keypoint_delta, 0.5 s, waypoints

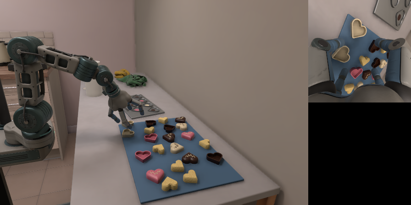R -116 419 910, 35 87 36, 93 -35 -5, 108, tips 0 -63 157, 63 0 158, 0 63 158, -63 0 158. Base. Camera 517, 0 35 94, 100 -1 0

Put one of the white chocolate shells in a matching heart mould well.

R518548500495502499504501499t500500500i501500500m500501500r499500500 B500500500
